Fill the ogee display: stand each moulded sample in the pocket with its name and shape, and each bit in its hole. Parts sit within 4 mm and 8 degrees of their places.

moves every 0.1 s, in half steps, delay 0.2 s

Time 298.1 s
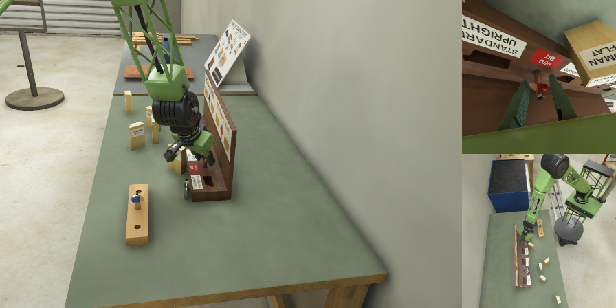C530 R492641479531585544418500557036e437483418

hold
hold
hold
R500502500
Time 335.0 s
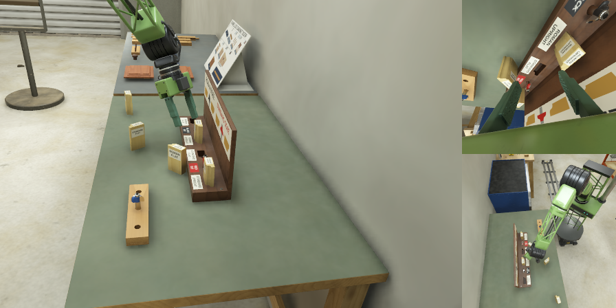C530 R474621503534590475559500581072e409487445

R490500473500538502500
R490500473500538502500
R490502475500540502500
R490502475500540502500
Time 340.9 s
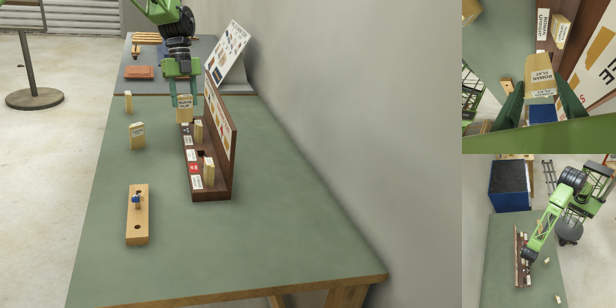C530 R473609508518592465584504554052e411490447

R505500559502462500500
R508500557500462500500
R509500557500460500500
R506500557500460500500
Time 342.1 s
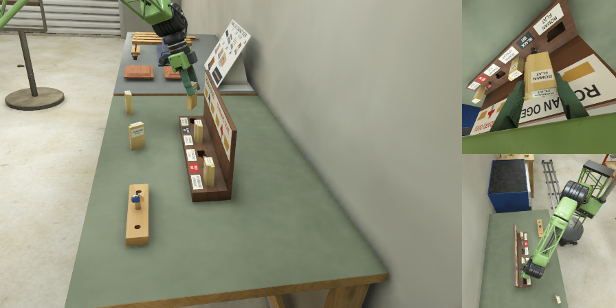C530 R478612544538592491515504599052e407501459

R503538542500460500500
R501544536502464500500
R500548526502472500500
R501548516500480500500
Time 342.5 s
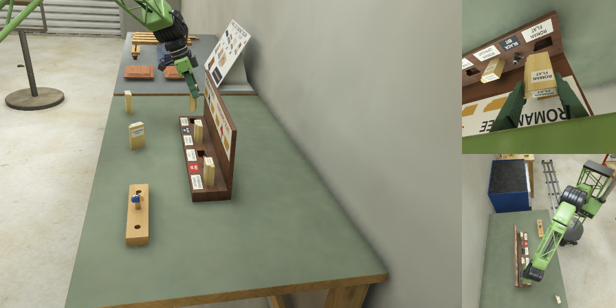C530 R478621555539592504483503598052e408507462

R499540508500488500500
R500530504
hold
R500502500
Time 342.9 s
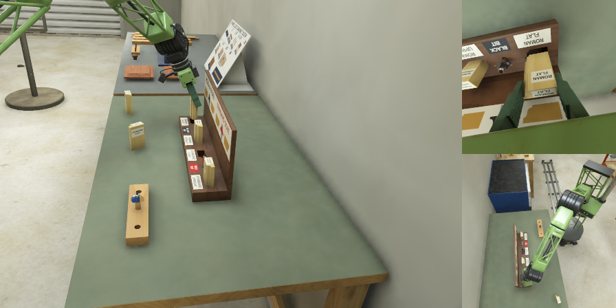C530 R479629557538592508473503596052e410511464

hold
hold
hold
R500500498502502500500
R500504498502504502500
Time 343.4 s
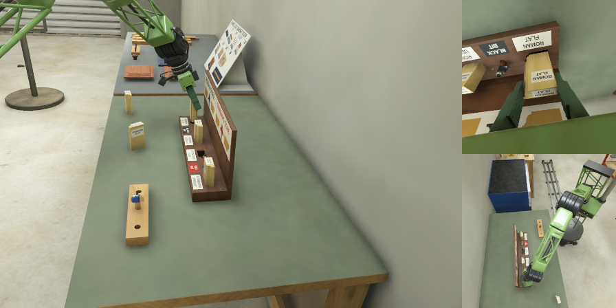C530 R478630557538592508473503596052e410511464

R500506498
R500510500
R500508500
R500508500
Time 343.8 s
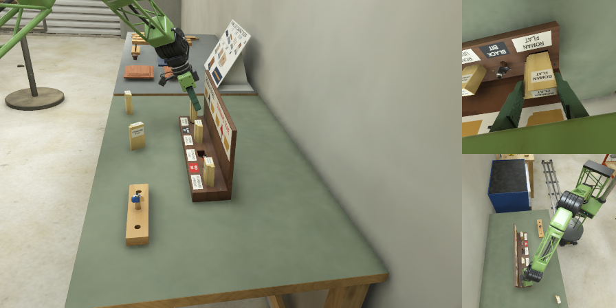C530 R479631557537592508475502597052e410512464

R500506500
hold
hold
hold
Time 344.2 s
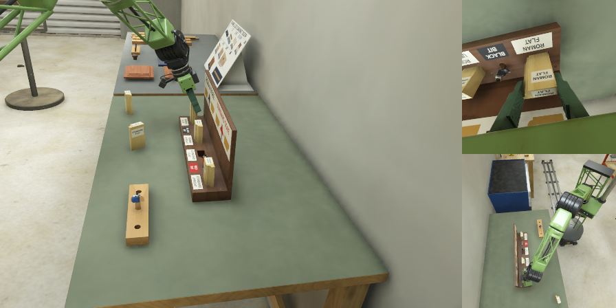C530 R479632557537592508475502597052e410512465

R500508500
R500514500
R500520500
R500518500
R500514500
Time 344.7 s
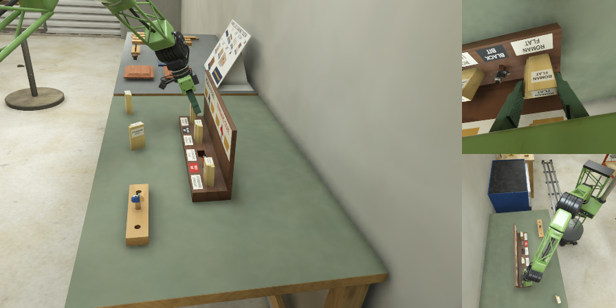C530 R479634557537592508475502597052e411514465

R500508500500500500514
hold
hold
hold
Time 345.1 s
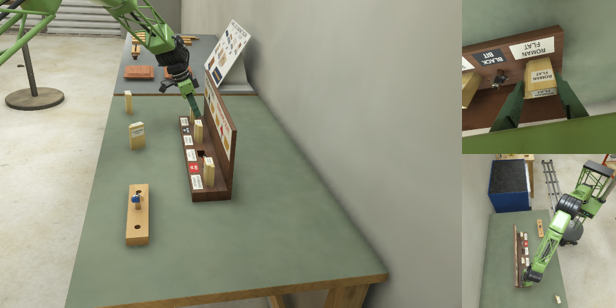C530 R479636557537592508475502597058e411515466

hold
hold
hold
hold
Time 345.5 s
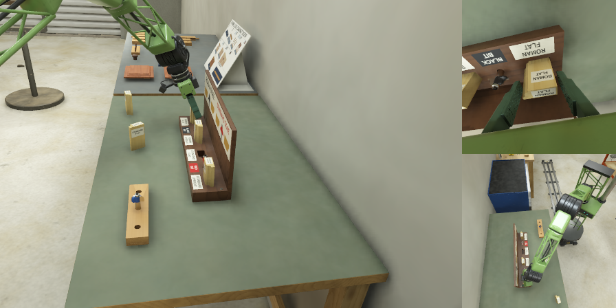C530 R479637557537592508475502597066e411515466

R494490500
R490476497
R480458494
R473448490500502500500
R463448481500512498500
R456458470500522498506
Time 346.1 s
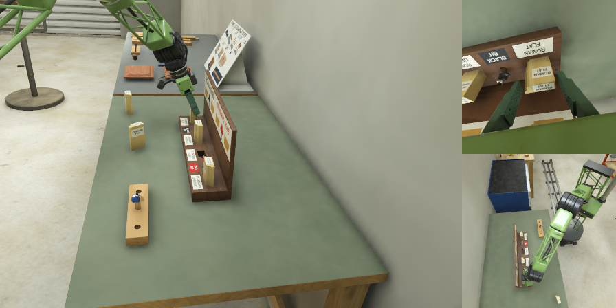C530 R476631556537592508475502597066e408508464

R451472462500530500500
R447480458502534500500
R447486456502536498500
R448492454500538498500
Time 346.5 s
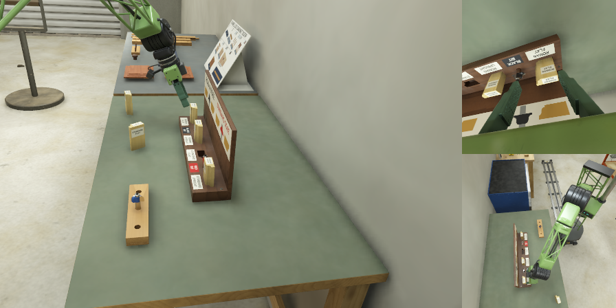C530 R466622550539592502492501600072e400499460

R448496452498538500500
R446498454500538500500
R448500454500536498500
R448500452498536498500
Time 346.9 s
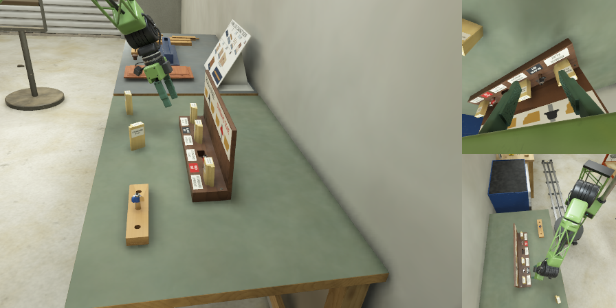C530 R454621540539592492519500598072e394494459

R446502452498538500500
R446504452500538500500
R448506450500536500500
R448508452500536500500
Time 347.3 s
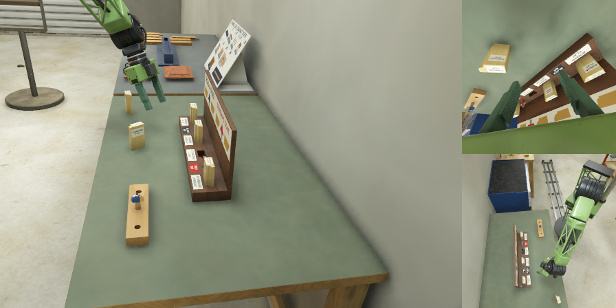C530 R441621529536591480548500588072e388490457

R452514452498536498500
R459520455498532498500
R475522466500520500500
R490518477500510502500
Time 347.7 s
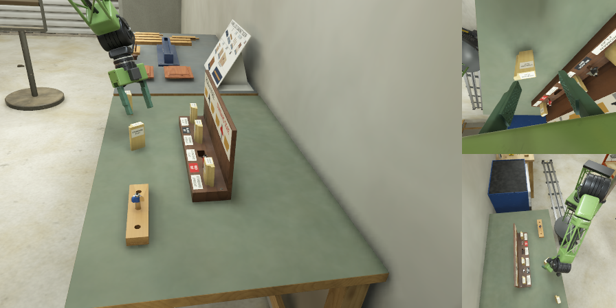C530 R432623520532591472567499575072e384487457

R497512490
hold
hold
hold
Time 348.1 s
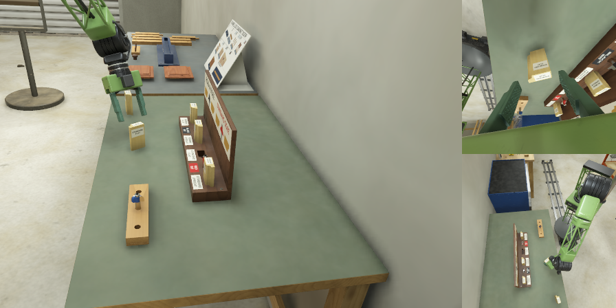C530 R429627516529591470572499570072e385488457

hold
R504512494
R511524489
R517542485498500500500
R520552481
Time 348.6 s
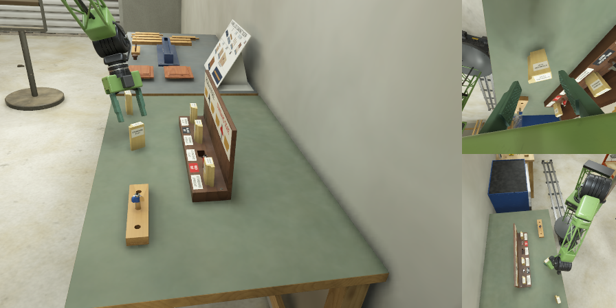C530 R430628515529591470572500570072e386489457

R515548485
R511532489500500500469
R504512494
R502500498
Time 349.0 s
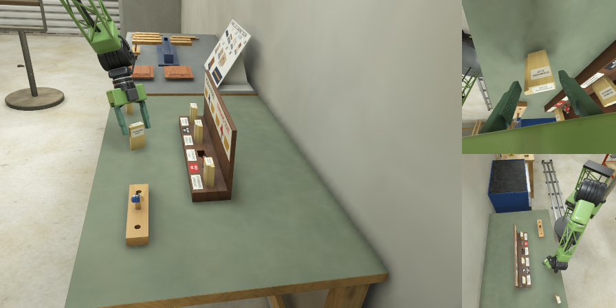C530 R434638512529591469572500570069e389493460

hold
hold
hold
R500486500
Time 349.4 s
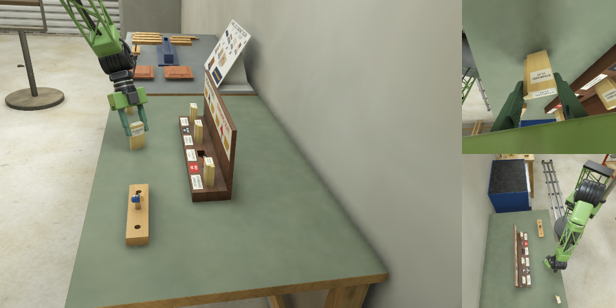C530 R434638511529591470572500570051e390493460

R502472500500498500500
R510452497500490500500
R525444494500480500500
R545444490500472500500
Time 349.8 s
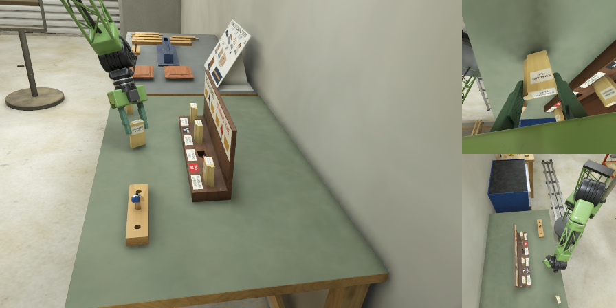C530 R434634511530591470571500571051e389490457

R561456485500466500500
R572470482500462500500
R576478482500462500500
R578486480500462500500
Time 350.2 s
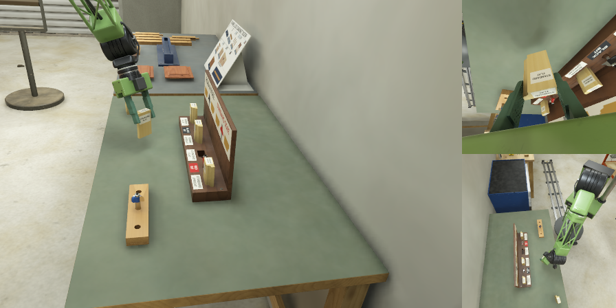C530 R447623508536591479551500586051e393482449

R580494480500462498500
R578496480502462498500
R578500480500462500500
R578504480500462500500
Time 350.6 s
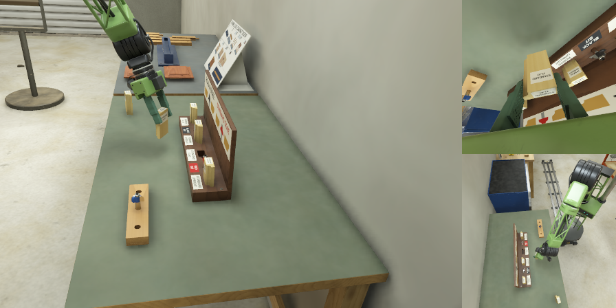C530 R461621504541591488528500596051e401479441

R578506482500464500500
R576508480500464500500
R574514480500464500500
R564522483502470500500
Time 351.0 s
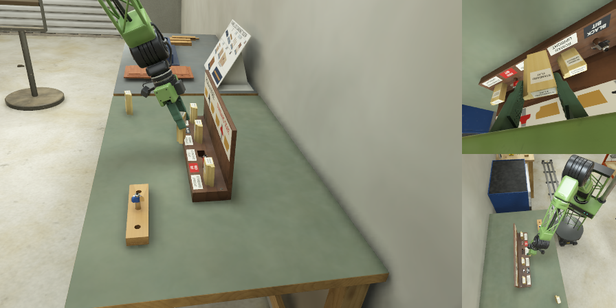C530 R478622500542591499501500600051e411478435

R549528488502478500500
R529526492
R512522497
R502512500
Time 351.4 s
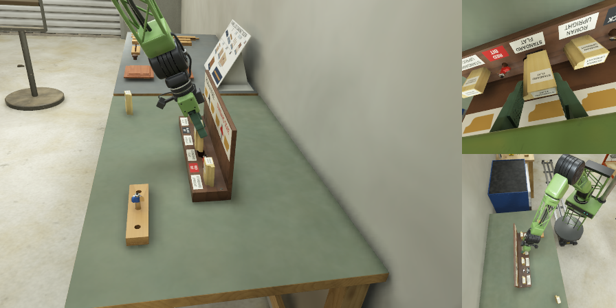C530 R490627496541591508481500598051e420481432

hold
hold
hold
hold
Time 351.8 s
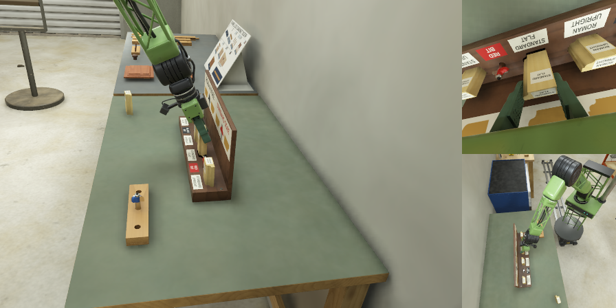C530 R491629496541591509481499598051e420482433

R500504498498498498500
R500506498
R498508498
R498506498
R500508500
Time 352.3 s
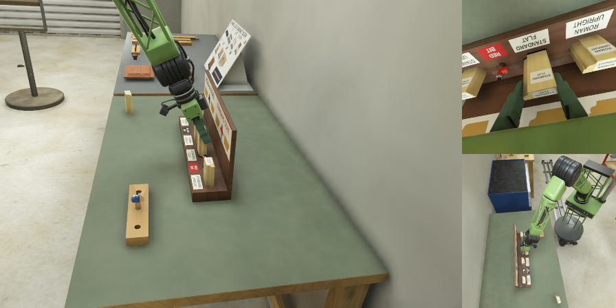C530 R491630496542590508480500598051e420483433

R500510500
R500508500
hold
hold
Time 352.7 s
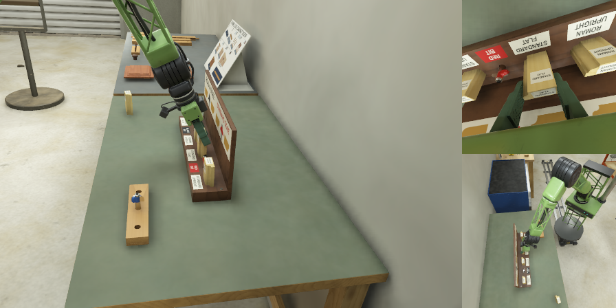C530 R491632496542590508480500598051e421484434

R500506500
R500512500
R500516500
R500514500
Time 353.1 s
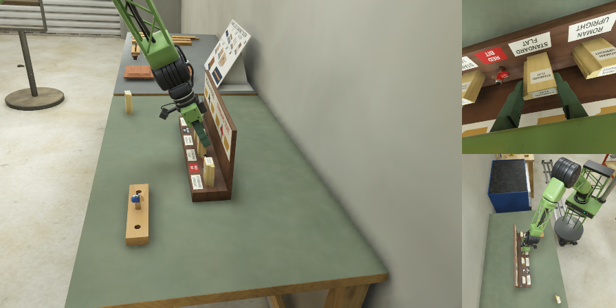C530 R491634496542590508480500598051e421485435

R500510500
R500508500500500500515
hold
hold
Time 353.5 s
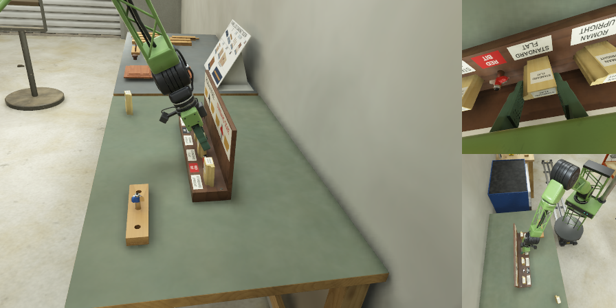C530 R491636496542590508480500598052e422486436

hold
hold
hold
hold
R494488500
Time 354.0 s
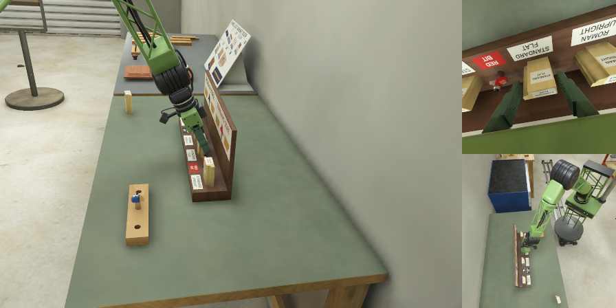C530 R491636496542590508480500598066e422486436

R488472497
R474446494
R464426493500500500538
R453418490
R449426488
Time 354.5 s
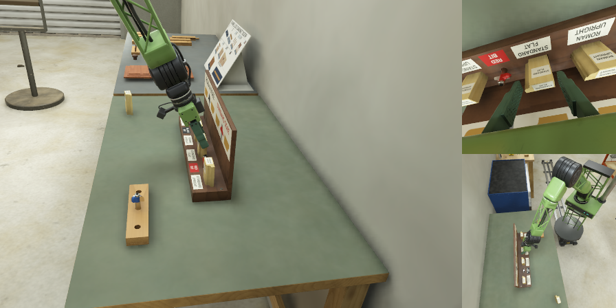C530 R487628495542590508480500598066e416479431

R456448493
R470468494
R488488497
hold
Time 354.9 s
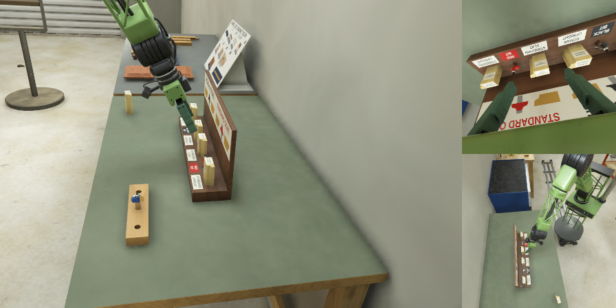C530 R477614493542590508480500598104e407469426

hold
R500500500
hold
hold
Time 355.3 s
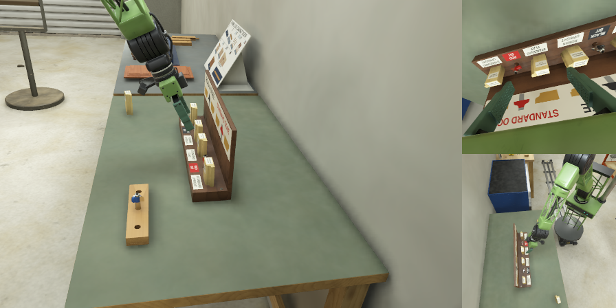C530 R476614493542590508480500598104e407469425

hold
hold
hold
hold
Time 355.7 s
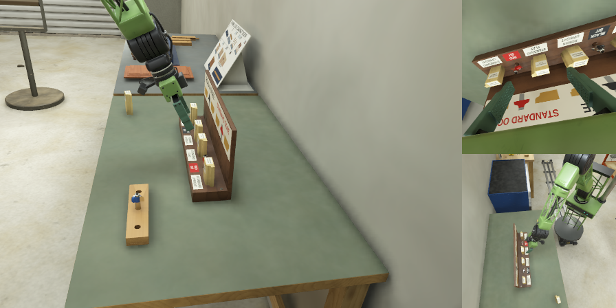C530 R476613493542590508480500598104e407469425

hold
hold
hold
hold
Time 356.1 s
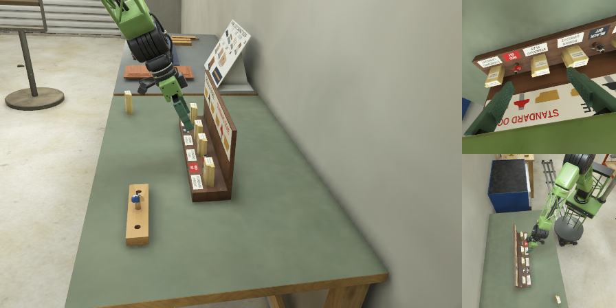C530 R476613493542590508480500598104e407469425

done
